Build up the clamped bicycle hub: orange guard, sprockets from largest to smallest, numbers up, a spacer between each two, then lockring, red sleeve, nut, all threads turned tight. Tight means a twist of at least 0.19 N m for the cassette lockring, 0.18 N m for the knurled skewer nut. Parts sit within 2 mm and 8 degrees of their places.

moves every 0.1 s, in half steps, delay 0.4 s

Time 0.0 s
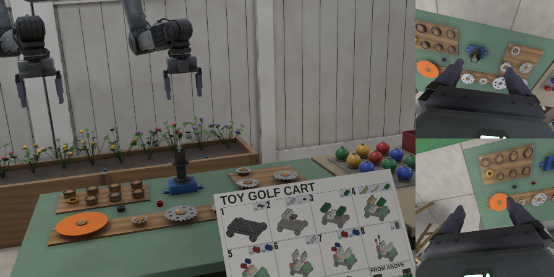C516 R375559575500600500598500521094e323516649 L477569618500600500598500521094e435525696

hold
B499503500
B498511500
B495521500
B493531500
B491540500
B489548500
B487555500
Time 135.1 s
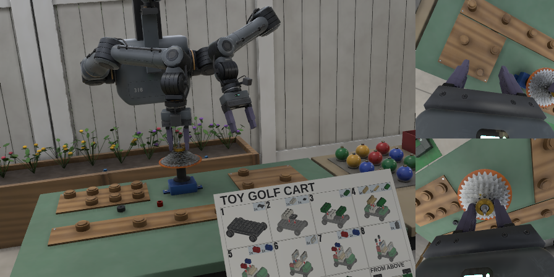C516 R470608602500600500600500498042e413531648 L526600620522588457411500454068e557514701

R500498500500454500500e501472510
R500498500500408500500
R500500500500394500500
R500502500500394500500
R500500500500394500500
R500500500500394500500
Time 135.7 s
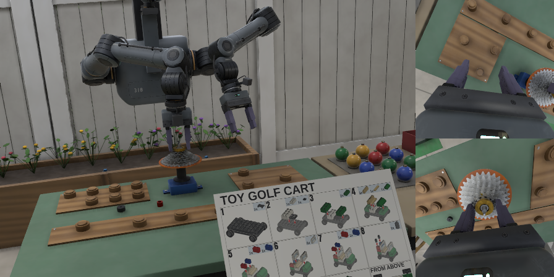C516 R471608602500600500599500512048e413528649 L526600620522588457411500454068e557514701

R500500500500394500500e503492504
R500498500500394500500e501504498
R500500500500394500500
R500500500500394500500e500498500
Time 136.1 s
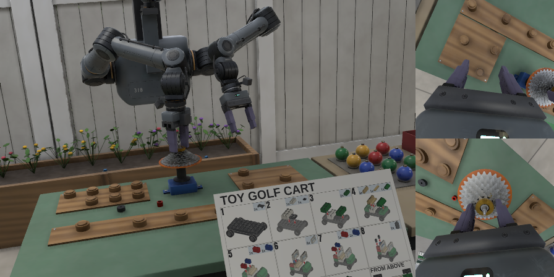C516 R470608602500600500559500581048e413523651 L526600620522588457411500454068e557514701

R500500500500392500500e499504497
R500500500500394500500e500500500
R500498500500392500500e501496503
R500500500500392500500e500500500
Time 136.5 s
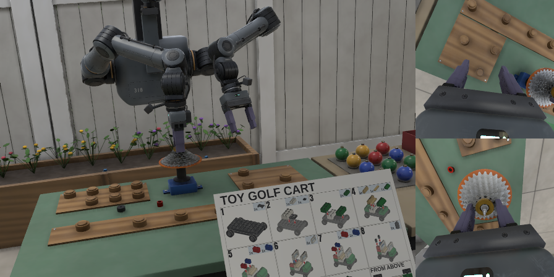C516 R470608602500600500471500596048e413522652 L526600620522588457411500454068e557514701

R500502500500394500500e498502499
R501500498500394500500e498502499
R500498500500394500500e500500500
R500500500500394500500e499498502
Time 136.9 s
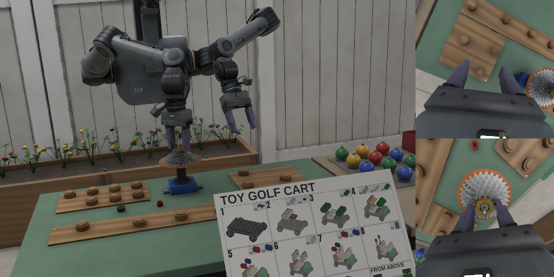C516 R470608602500600500410500543048e414522652 L526600620522588457411500454068e557514701

R500500500500392500500e498502499
R500500500500392500500e498500499
R500500500500394500500e498500499
R500500500500394500500
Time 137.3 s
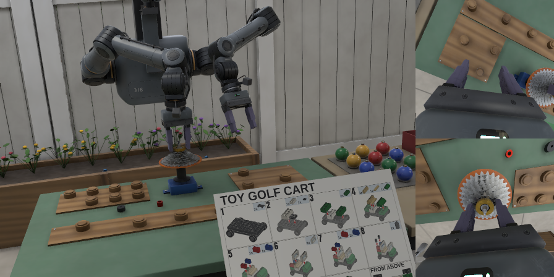C516 R470608602500600500407500464048e414522652 L526600620522588457411500454068e557514701

R500500500500392500500e499498502
R500500500500392500500e499504497
R500500500500394500500e499504497
R500500500500394500500e502498501
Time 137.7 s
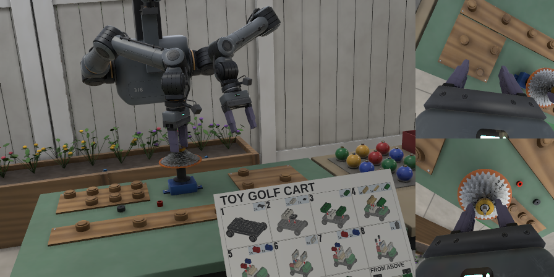C516 R470608602500600500463500407048e413522652 L526600620522588457411500454068e557514701

R500502500500392500500
R500500500500400500460
R500498500500440500460
R500500500500480500460
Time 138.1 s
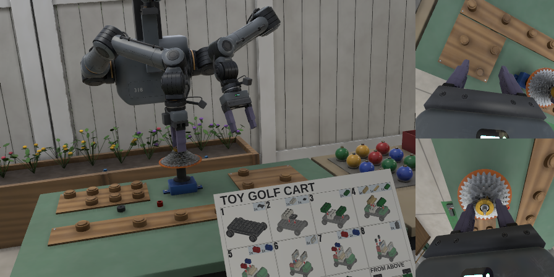C516 R470608602500600500543500410048e413522652 L526600620522587457411500454068e557514701

hold
R500500500500500500460
R500500500500500500490
R500500500500508500490
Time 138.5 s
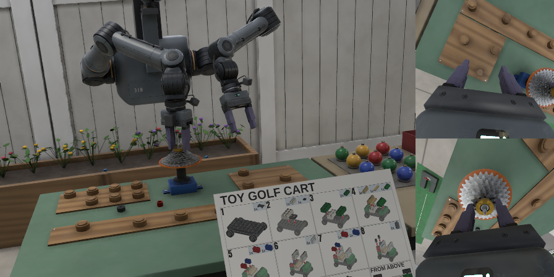C516 R470608602500600500585500448048e414519654 L526600620522588457411500454068e557514701

R500500500500546500490
R500500500500588500500
R500500500500604500500
R500500500500606500500
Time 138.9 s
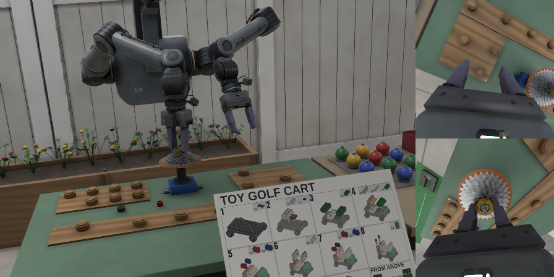C516 R470608602500600500585500448038e414518654 L526600620522588457411500454068e557514701

R500500500500608500500
R500500500500608500500
R500500500500608500500e501516494
R500500500500608500500e499506497
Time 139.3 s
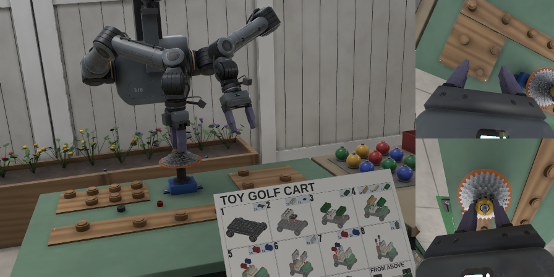C516 R470608602500600500537500407038e413522652 L526600620522588457411500454068e557514701

R500500500500606500500e498502499
R500500500500606500500e499498502
R500500500500608500500e499498502
R500500500500608500500e500500500
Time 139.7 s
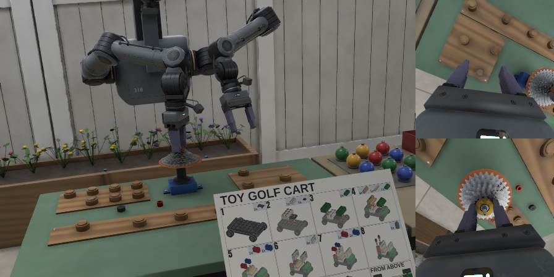C516 R470608602500600500456500410038e413527649 L526600620522588457411500454068e557514701

R500500500500608500500e498500499
R500500500500608500500e498500499
R500500500500608500500e500500500
R500500500500608500500e500500500
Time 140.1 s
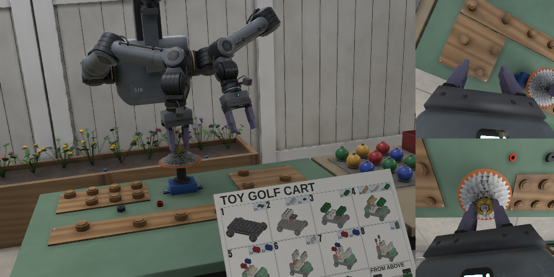C516 R470609602500600500404500472038e413527650 L526600620522588457411500454068e557514701

R500500500500608500500e500498500
R500500500500608500500e500500500
R500500500500608500500e500500500
R500500500500608500500e498502499
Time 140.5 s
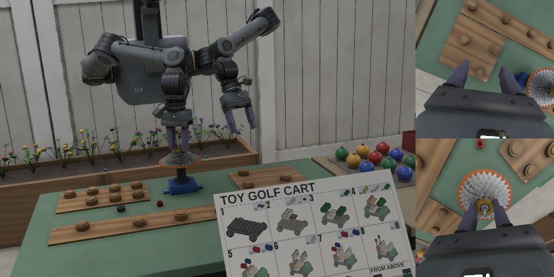C516 R470609602500600500414500551038e413527649 L526600620522588457411500454068e557514701

R500500500500608500500e500498500
R500500500500608500500e503502499
R500500500500608500500e503502499
R500500500500608500500e502498501
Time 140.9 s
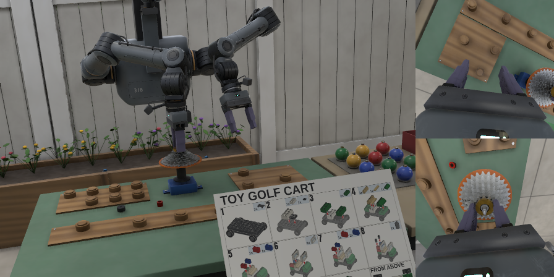C516 R470609602500600500480500598038e413527649 L526600620522588457411500454068e557514701

R500500500500608500500e502498501
R500500500500608500500
R500500500500608500500e500512496
R500500500500600500510e503504499
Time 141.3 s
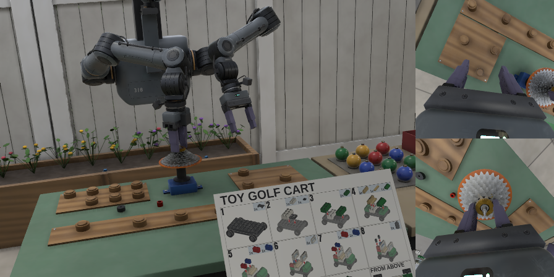C516 R470609602500600500550500587038e413527649 L526600620522588457411500454068e557514701

R500500500500562500500
R500500500500522500500
hold
hold
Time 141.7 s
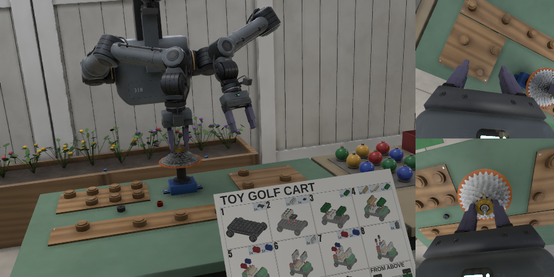C516 R470609602500600500599500512038e413529649 L526600620522588457411500454068e557514701

hold
hold
hold
R500500500500452500500
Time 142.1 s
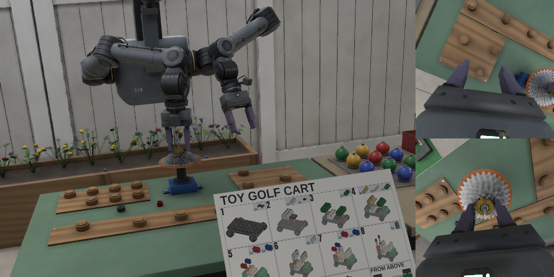C516 R470609602500600500600500494048e413529649 L526600620522588457411500454068e557514701

R500500500500402500500
R502498501500388500500e502470513
R502500501500388500500
R500500500500386500500
R500500500500386500500e501492503
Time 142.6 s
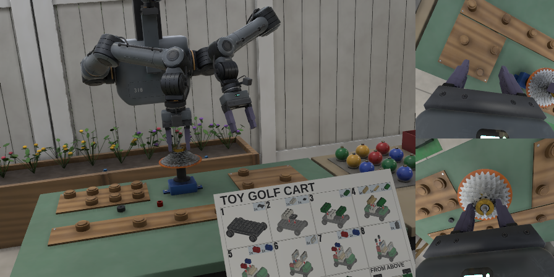C516 R470609602500600500598500520048e413528649 L526600620522588457411500454068e557514701

R498500499500386500500e500498500
R500500500500388500500e500500500
R500498500500388500500e500502500
R500498500500386500500e500500500
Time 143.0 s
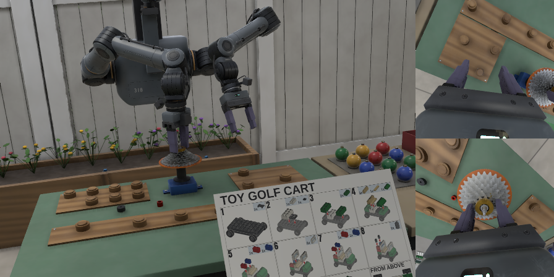C516 R470609602500600500548500588048e413523652 L526600620522588457411500454068e557514701

R500500500500386500500e500500500
R500500500500394500460
R500500500500434500460e500498500
R500500500500478500460
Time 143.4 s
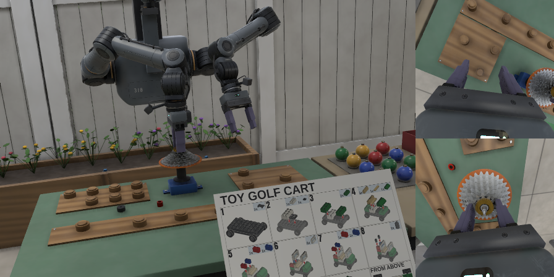C516 R470609602500600500464500593048e413523651 L526600620522588457411500454068e557514701

hold
hold
R500500500500500500462
R500500500500508500500
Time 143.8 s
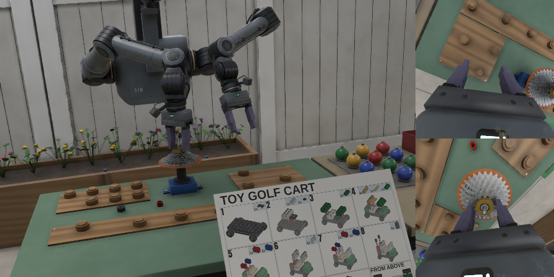C516 R470608602500600500417500556048e414522652 L526600620522588457411500454068e557514701

R500500500500548500500
R500500500500592500500
R500500500500610500500
R500500500500612500500e500512496
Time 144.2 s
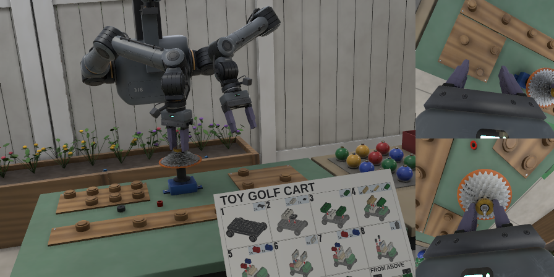C516 R470609602500600500416500555038e414522651 L526600620522588457411500454068e557514701

R500500500500612500500e500502500
R500500500500608500500e500500500
R500500500500586500500
R500500500500564500500e501504498
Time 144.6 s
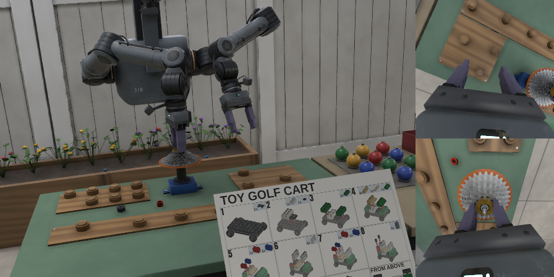C516 R470609602500600500470500596038e413527650 L526600620522588457411500454068e557514701

R500500500500554500500e502498501
R500500500500554500500
R500500500500554500500e502498501
R500500500500550500500
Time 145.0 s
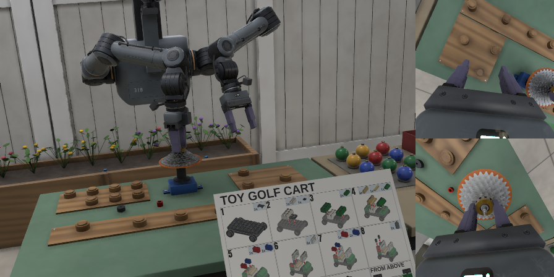C516 R470609602500600500535500594038e413527649 L526600620522588457411500454068e557514701

R500500500500534500500
hold
hold
R500500500500502500513
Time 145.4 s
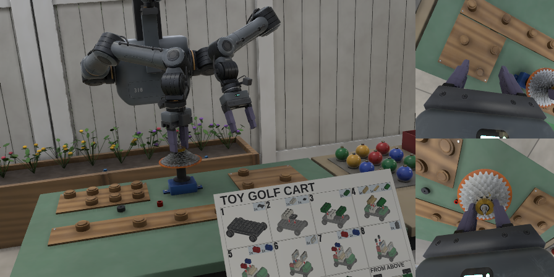C516 R470609602500600500572500570039e413527649 L526600620522588457411500454068e557514701

hold
hold
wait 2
R500500500500502500500
R500500500500500500500
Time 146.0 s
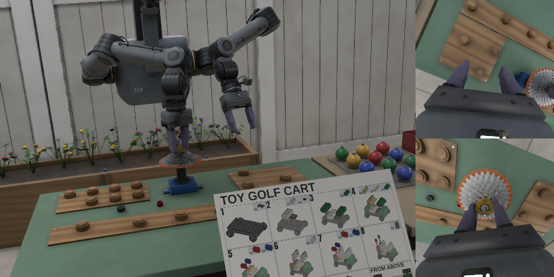C516 R470609602500600500578500563039e413528649 L526600620522588457411500454068e557514701

R500498500500492500500
R500494500500482500500
R500488500500466500500
R500484500500452500500e503474511
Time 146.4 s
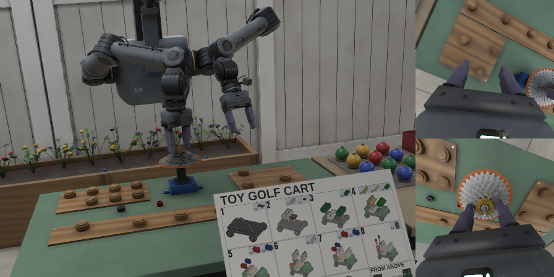C516 R470609602500600500579500562052e413528649 L526600620522588457411500454068e557514701

R498482499500442500500
R496480500500438500500
R485480498500436500500
R474480493500436500500
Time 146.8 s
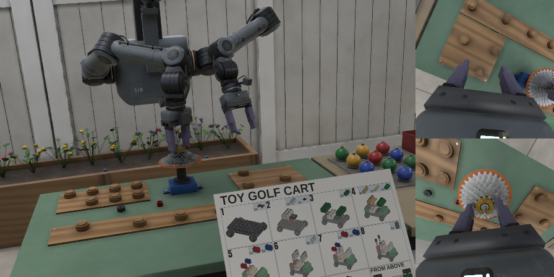C516 R470608602500600500572500569052e413526650 L526600620522588457411500454068e557514701

R465482489500434500500
R459484486497436501483e467476498
R458482477495436502500e466484495
R461482467492436502500e469490494
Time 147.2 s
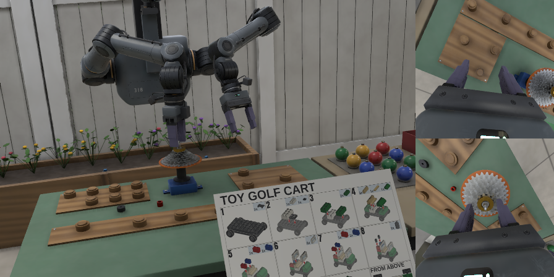C516 R469603601500600500528500596052e412520652 L526600620522588457411500454068e557514701

R464482457487438502500e468496491
R466484454483438502500e466496490
R473494455482436504500e465500489
R482508462482438504500e464506487
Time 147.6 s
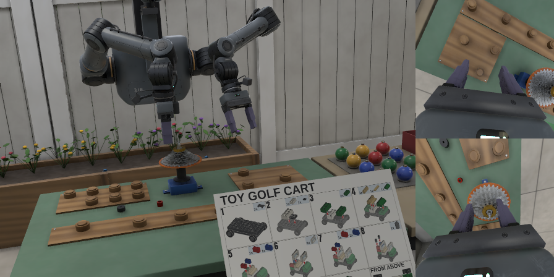C516 R460599598500600498479502598046e405515652 L526600620522588457411500454068e557514701

R492526470483438502500e463512484
R499538477483436502500e465514485
R503544479483438502500e467522481
R506544481483438502500e467526481
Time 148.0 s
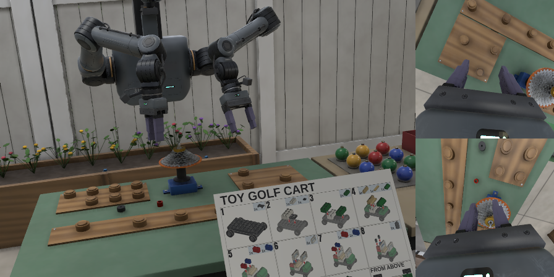C516 R454596589501599488440510580035e398514650 L526600620522588457411500454068e557514701

R506546481483438502500e467530481
R505546482483438502500e469532482
R505546482483436502500e467538481
R507546483483438502500e469536485
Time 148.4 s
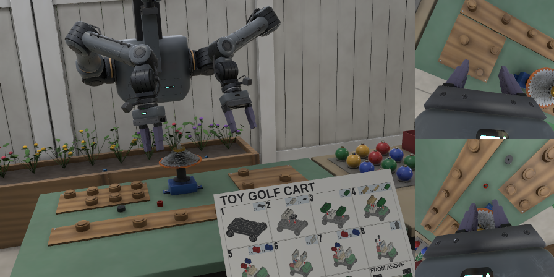C516 R452604582509597476408517535035e390517646 L526600620522588457411500454068e557514701

R506546485483438502500e474538485
R506546485483436502500e476540486
R504546484483436502500e477544487
R504546484483438502500e485542489
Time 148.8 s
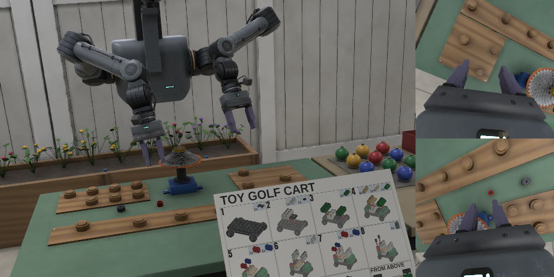C516 R454614578520593471402517485035e383525642 L526600620522588457411500454068e557514701

R506542485483442502500e491542491
R507538488486448501500e498540492
R504528493490462501500
R500516496493476501500
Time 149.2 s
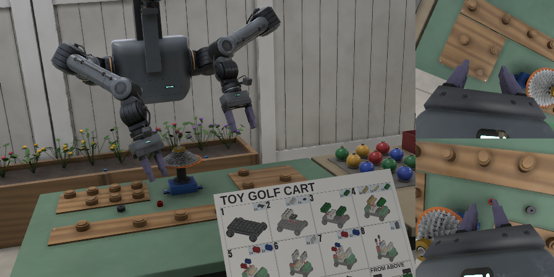C516 R455624575533590472421510440035e378534639 L526600620522588457411500454068e557514701

R499508497
R500502500500498500500
hold
hold
